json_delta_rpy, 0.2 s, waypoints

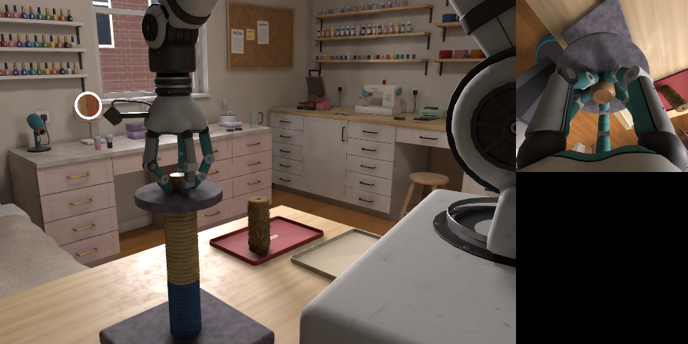R 558 -39 320, 1 0 -100, -5 -100 0, 30, tips 0 -22 145, 21 -10 146, 16 17 146, -10 21 146, -22 -5 145. Camera 22 453 519, 58 -78 -25, -80 -60 -1

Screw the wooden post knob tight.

{"arm": {"position": {"x": 0.7, "y": -1.1, "z": 0.7}, "rotation": {"roll": 0.4, "pitch": 0.1, "yaw": -7.0}, "grip": 0.10, "thumb": {"thumb_x": 1.0, "thumb_y": 30.0, "thumb_z": -21.0}, "index": {"index_x": -36.0, "index_y": 24.9, "index_z": -35.0}, "middle": {"middle_x": -31.0, "middle_y": -32.0, "middle_z": -35.0}, "ring": {"ring_x": 16.1, "ring_y": -40.9, "ring_z": -35.0}, "little": {"little_x": 39.8, "little_y": 4.5, "little_z": -31.0}}}
